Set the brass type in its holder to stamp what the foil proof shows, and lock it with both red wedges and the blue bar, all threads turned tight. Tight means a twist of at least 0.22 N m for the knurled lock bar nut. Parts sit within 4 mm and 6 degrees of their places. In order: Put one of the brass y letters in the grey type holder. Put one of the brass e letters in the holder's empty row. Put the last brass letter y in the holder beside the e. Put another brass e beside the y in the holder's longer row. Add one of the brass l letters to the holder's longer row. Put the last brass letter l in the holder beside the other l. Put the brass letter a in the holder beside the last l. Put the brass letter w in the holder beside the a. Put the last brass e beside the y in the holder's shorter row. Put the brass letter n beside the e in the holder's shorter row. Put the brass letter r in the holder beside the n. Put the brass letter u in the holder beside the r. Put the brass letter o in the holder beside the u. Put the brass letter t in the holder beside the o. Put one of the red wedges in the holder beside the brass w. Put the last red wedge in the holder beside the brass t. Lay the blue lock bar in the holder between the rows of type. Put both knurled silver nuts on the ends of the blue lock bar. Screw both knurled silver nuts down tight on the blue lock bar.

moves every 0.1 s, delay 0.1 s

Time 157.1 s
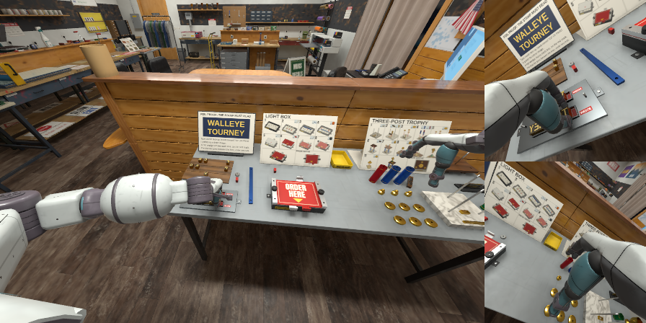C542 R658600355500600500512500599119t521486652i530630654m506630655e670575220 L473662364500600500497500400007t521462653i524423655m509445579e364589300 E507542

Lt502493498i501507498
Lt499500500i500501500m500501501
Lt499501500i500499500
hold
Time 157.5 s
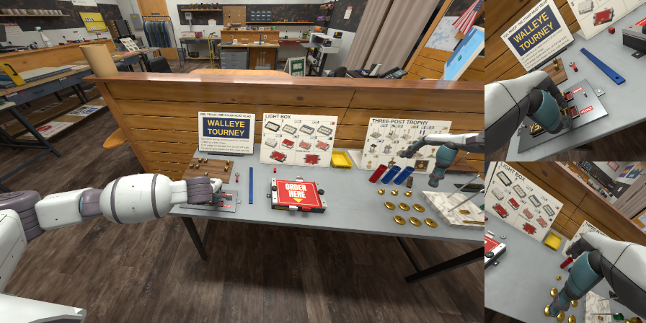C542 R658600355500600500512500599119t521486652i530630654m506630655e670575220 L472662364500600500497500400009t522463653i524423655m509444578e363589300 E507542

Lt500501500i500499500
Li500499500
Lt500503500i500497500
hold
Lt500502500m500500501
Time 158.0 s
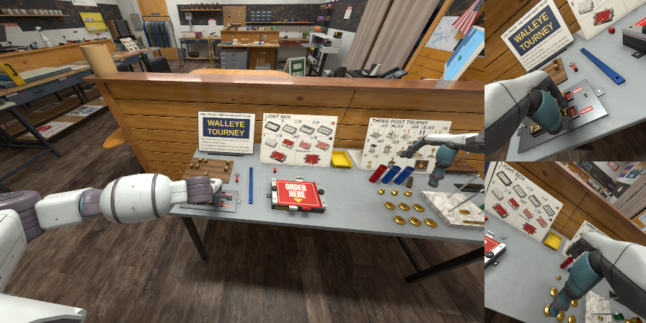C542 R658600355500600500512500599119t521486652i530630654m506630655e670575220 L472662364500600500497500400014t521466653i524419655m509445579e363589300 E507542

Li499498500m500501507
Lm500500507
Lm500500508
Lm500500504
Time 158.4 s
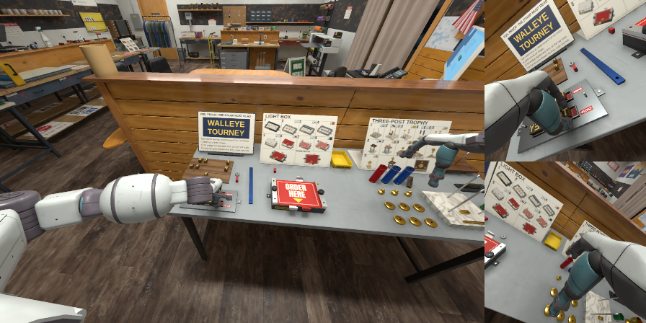C542 R658600355500600500512500599119t521486652i530630654m506630655e670575220 L472662364500600500497500400015t521467653i523417655m509446586e363589300 E507542

Lm500500503
Lm500500503
L500498500t501501500i500499500
L500493500m500500503
L502487505t500501500
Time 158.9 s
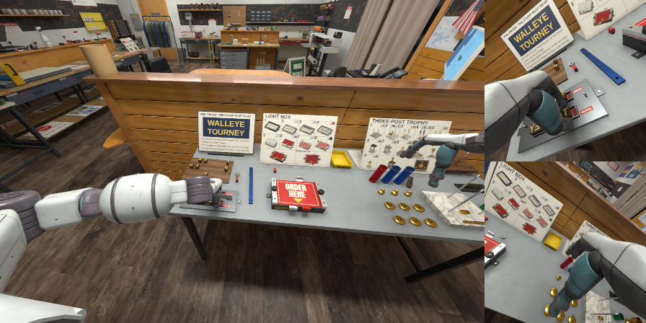C542 R658600355500600500512500599119t521486652i530630654m506630655e670575220 L472661364500600500497500400016t521467653i523416655m509446591e363589300 E507542

L507482513m500499502
L516481526e516495521
L524484542e527498530
L531489554e536501535
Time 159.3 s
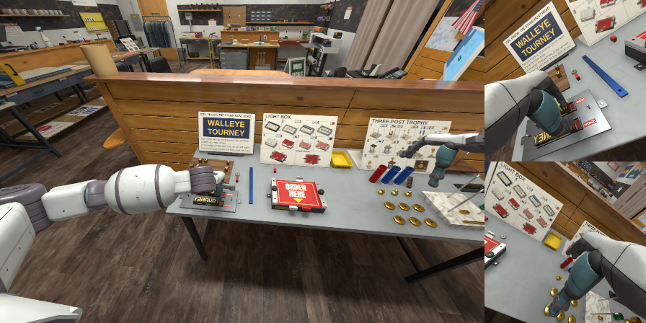C542 R658599355500600500512500599119t521486652i530630654m506630655e670575221 L477654372500600500497500400017t521468653i523416655m509446593e366587304 E507542

L534496559e541505535
L532501555e540505531
L526505545501501500500
L518507533
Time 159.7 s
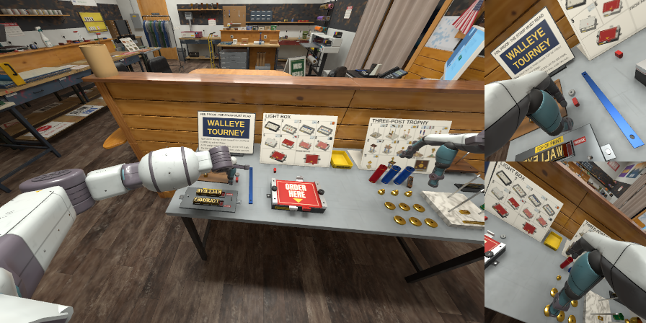C542 R658600355500600499512501599119t521486652i530630654m506630655e670575220 L489653394500600499497499400017t521468653i523416655m509445593e382588317 E507542

L512510521
L506510512
L502508505
hold
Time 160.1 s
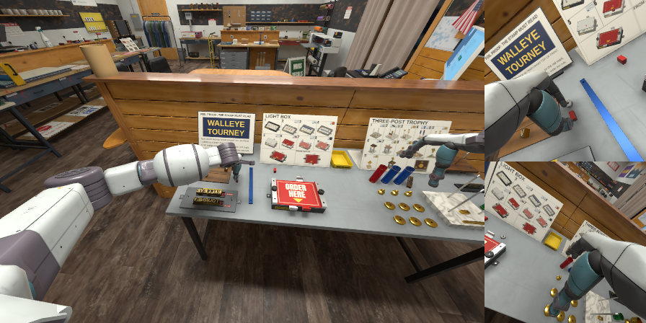C542 R658600355500600500512500599119t521486652i530630654m506630655e670575220 L494657402500600499497499400017t521468653i523416655m509445593e390591322 E507542

L500502499
hold
L500501500
hold
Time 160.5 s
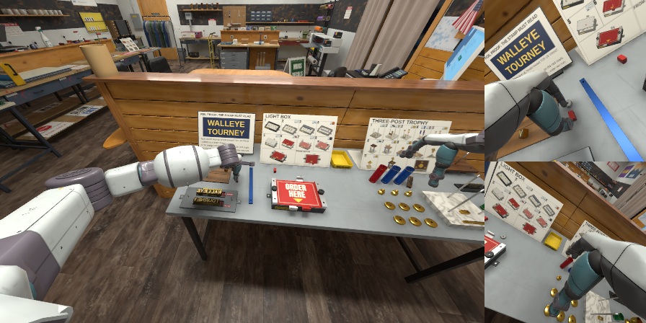C542 R658600355500600500512500599119t521486652i530630654m506630655e670575220 L494657403500600500497500400017t521468653i523416655m509445593e390591322 E507542

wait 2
L500501500500499500500
L501504499
L501506499500498500500
L501506500
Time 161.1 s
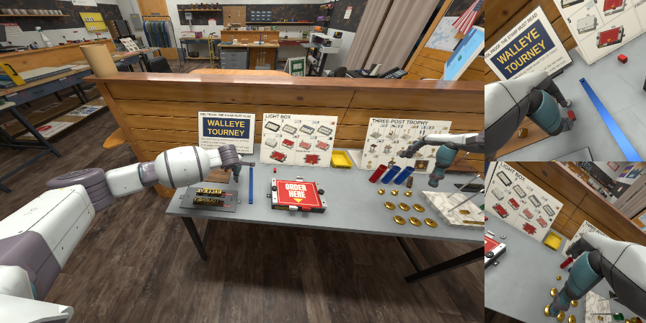C542 R658600355500600500512500599119t521486652i530630654m506630655e670575220 L494659402500600500498500400017t521468653i523416655m509445593e391592322 E507542

L501505501
L500506500
L499507500
L499506500
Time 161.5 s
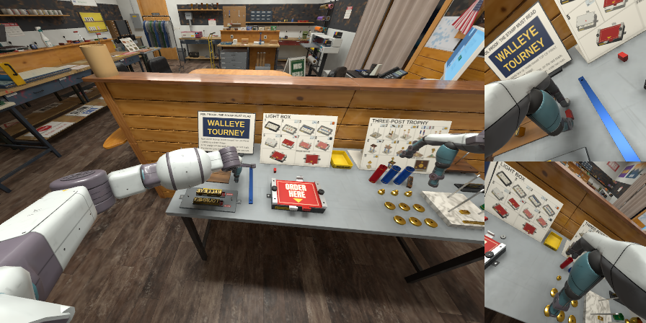C542 R658600355500600500512500599119t521486652i530630654m506630655e670575220 L494661402500600500499500400017t521468653i523416655m509445593e392593322 E507542

L500506500
L501506500e501500501
L500505500e501499501
L500502500
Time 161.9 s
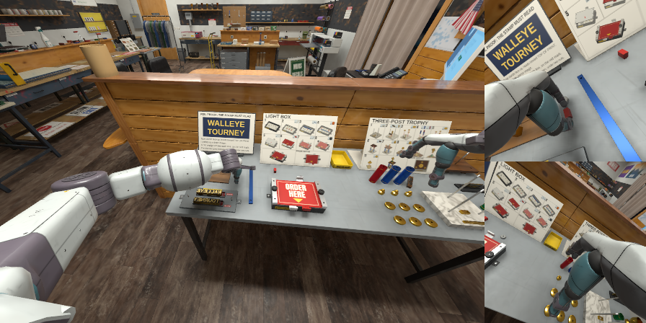C542 R658600355500600500512500599119t521486652i530630654m506630655e670575220 L494663402500600500499500400017t521468653i523416655m509445593e392594322 E507542

L500501499500499500500
hold
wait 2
Lt500497500i500504500
Lt500496500i500506500
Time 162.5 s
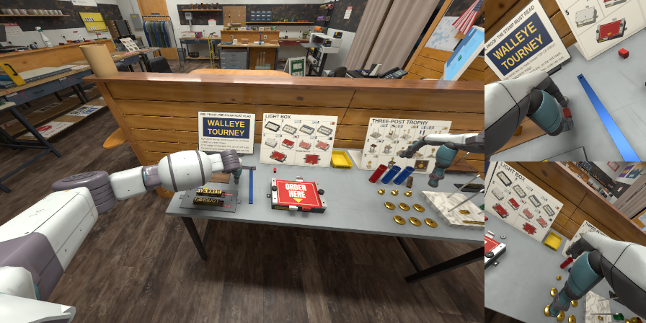C542 R658600355500600500512500599119t521486652i530630654m506630655e670575220 L494664402500600500500500400017t521468653i523416655m509445593e392594322 E507542

Lt500496500
Lt500496500i501506500
Lt500497500i501506500
Lt500501500i500502499
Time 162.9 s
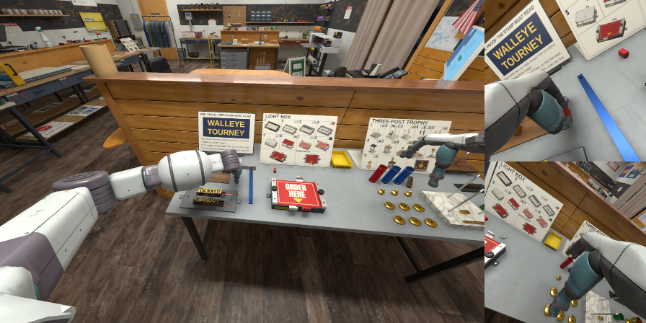C542 R658600355500600500512500599119t521486652i530630654m506630655e670575220 L494664402500600500500500400010t521464653i523421655m509445593e392594322 E507542

Lt501496499i501506498m500500499
Lt501489497i502510496m500501496
Lt501485496i502513496
Lm500500496
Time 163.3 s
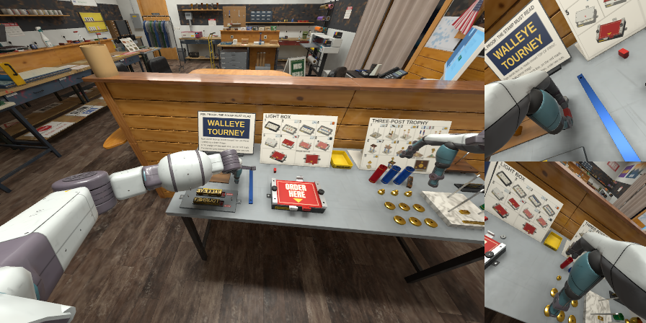C542 R658600355500600500512500599119t521486652i530630654m506630655e670575220 L494664402500600500500500400009t521464653i524424655m509445592e392594322 E507542

L500498500m500500496
L500494500t502487497m500500496
L499487499m500500496
L498481497m500500496
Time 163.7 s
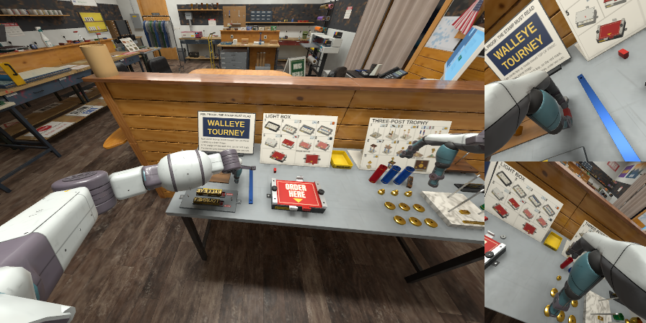C542 R658600355500600500512500599119t521486652i530630654m506630655e670575220 L494663402500600500500500400008t521463653i524424654m509446586e392594322 E507542

L493478489500501500500
L485477476500502500500m500500496e475487490
L477482463500503500500e465487482
L472490454500503500500e461489475
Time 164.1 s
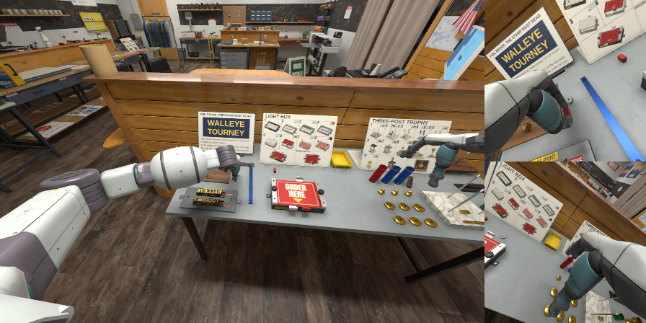C542 R658600355500600500512500599119t521486652i530630654m506630655e670575220 L491655397500600500498500400008t521463653i524424654m509446582e386590320 E507542

L472500454499503500500m500499498e464494474
L477507463e471497477
L485513474498502500500e482500483
L492513486
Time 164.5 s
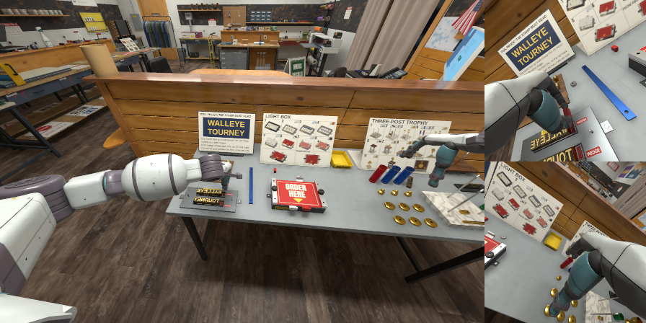C542 R658600355500600500512500599119t521486652i530630654m506630655e670575221 L481653380500600501495501400008t521463653i524424654m509445579e372587310 E507542

L497510494
L498509498
hold
L500501500
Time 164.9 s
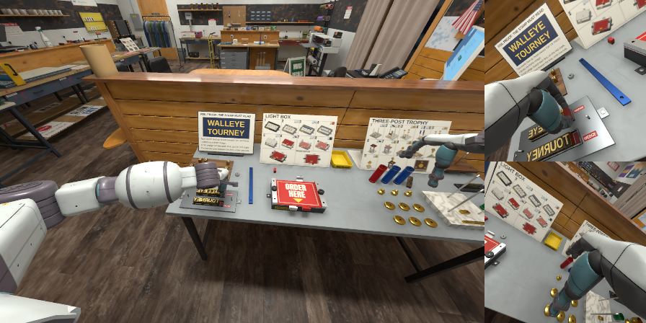C542 R658600355500600500512500599119t521486652i530630654m506630655e670575220 L479658376500600500493500400008t521463653i524424654m509445579e370588307 E507542

hold
hold
L499501501
L499502503
L498504503
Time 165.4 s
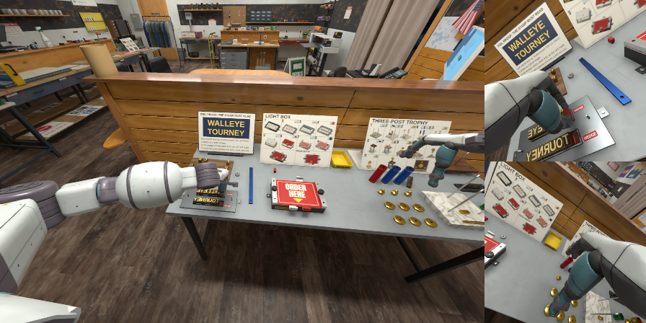C542 R658600355500600500512500599119t521486652i530630654m506630655e670575220 L479658376500600500493500400008t521463653i524424654m509445579e370589307 E507542

L498504502
L498505500
L499505500t503486496
L499505500
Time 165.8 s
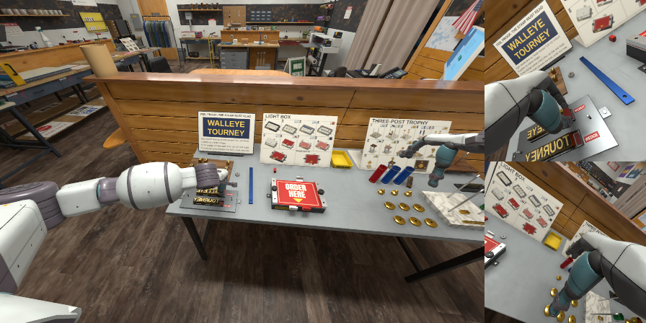C542 R658600355500600500512500599119t521486652i530630654m506630655e670575220 L478660377500600500493500400008t521463653i524424654m509445579e370589307 E507542

L499504500
L500503500
L500502500
Lt501493498i501506498
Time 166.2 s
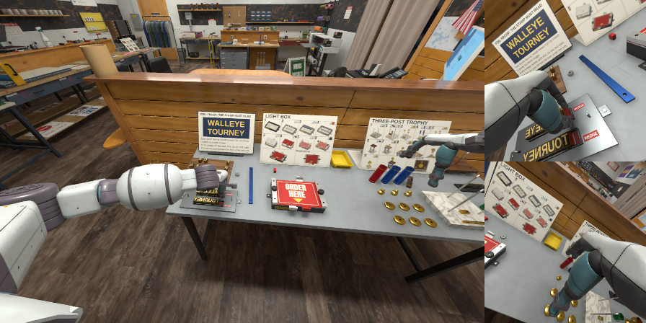C542 R658600355500600500512500599119t521486652i530630654m506630655e670575220 L478662377500600500493500400008t522463653i524424655m509445579e370590306 E507542

Lt500501500i500501500
Li500499500
Lt500501500
Lt500501500i500499500
Lt500501500
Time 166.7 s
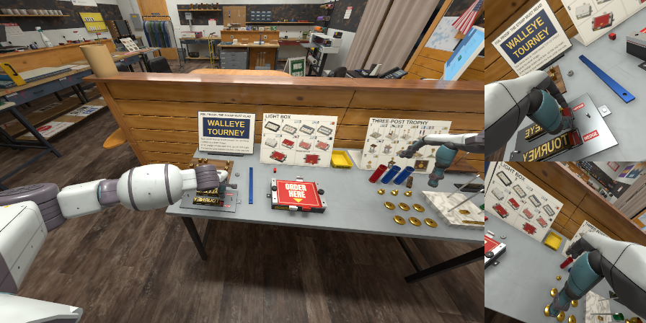C542 R658600355500600500512500599119t521486652i530630654m506630655e670575220 L478662377500600500493500400011t522465653i523422655m509445579e370590306 E507542

Lt500503500i499498500
hold
Lt501501500i500498500
Lt500499500i500498500m500501506
Lt500499500i500498500m500501505
Lt499500500m500501507
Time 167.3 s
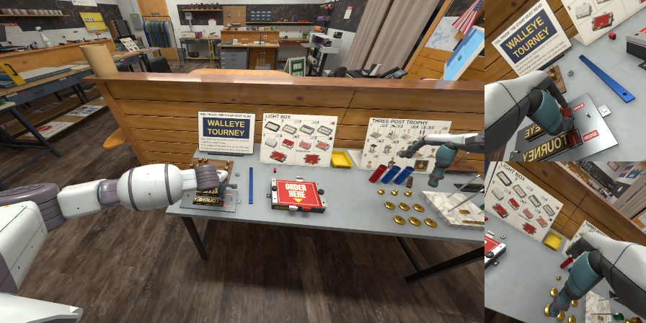C542 R658600355500600500512500599119t521486652i530630654m506630655e670575220 L478662377500600500493500400014t522467653i523419655m509445580e370590306 E507542

hold
Li500499500
Lm500500503
Rm500499500
Ri497500500m500482500 Lm500500503
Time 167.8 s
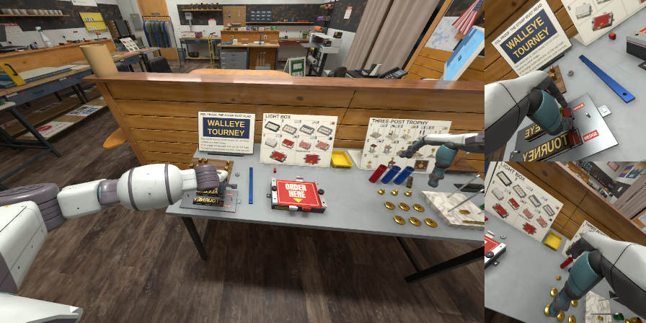C542 R658600355500600500512500599119t521486652i530630654m506630655e670575220 L478662377500600500493500400015t522466653i523417655m509446587e370590306 E507542

Ri494500500m500450485 Lm500500503
Ri493500499m502433457
Ri494500499m503446442 Lm500500503
Rm503474455
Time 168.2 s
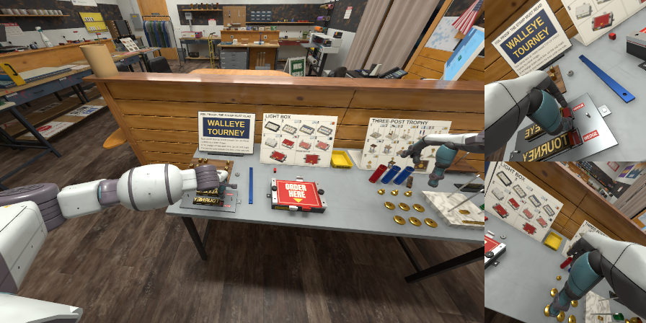C542 R658600355500600500512500599098t521486652i525629653m506580639e670575220 L478662377500600500493500400015t521467653i523417655m509446591e370590306 E507542

Ri499500500
Rm500499494
Rm500500498
hold
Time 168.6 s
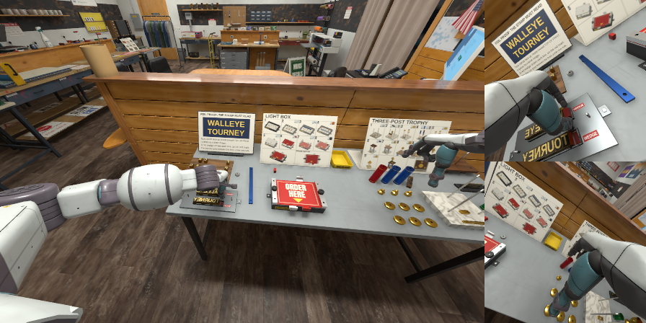C542 R658600355500600500512500599085t521486652i522629653m509555593e670575220 L478662377500600500493500400015t521467653i523417655m509446593e370590306 E507542

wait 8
R494501504t500501500i500493502 L500497500
R487502508t500504501i500489502 L500493500
R478505514t500507501i500487501 L499489501
R471510518t500510501i500488500 L498487501
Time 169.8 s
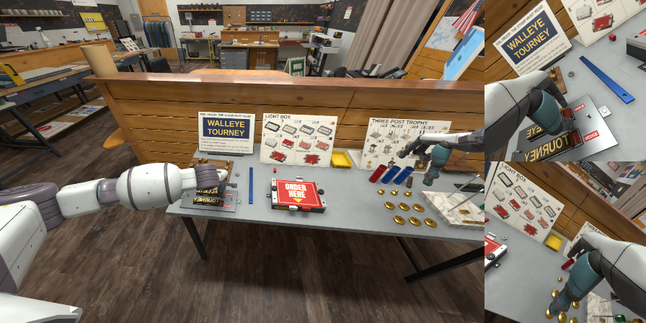C542 R655600358500600500512500599078t522489652i522620655m509555593e669577223 L478660377500600500493500400015t521467653i523417655m509446593e370589306 E507542

R463516523t500511501i500490500 L497484500500500500500
R457519526t500511500i500490500 L495481500e494488500
R453521529t500511500i500489500 L487479502e488483497
R453522529500499500500t500511500i500489500 L477477503
